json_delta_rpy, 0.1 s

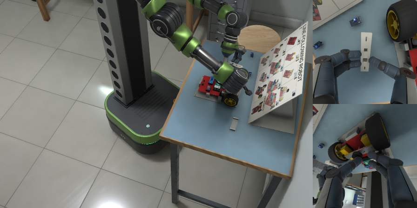R 590 7 881, -40 19 -90, -11 -98 -16, 13, tips 0 -15 145, 12 14 147, -12 15 146. L 506 151 845, 22 13 -97, -2 -99 -14, 14, tips 0 16 129, 12 -15 130, -12 -14 131. Base. Camera 1084 -880 2059, -45 40 -80, 71 70 -5

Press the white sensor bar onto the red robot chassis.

{"left": {"position": {"x": -0.7, "y": -4.2, "z": 2.4}, "rotation": {"roll": 2.5, "pitch": -2.6, "yaw": -5.3}, "grip": 0.00}}
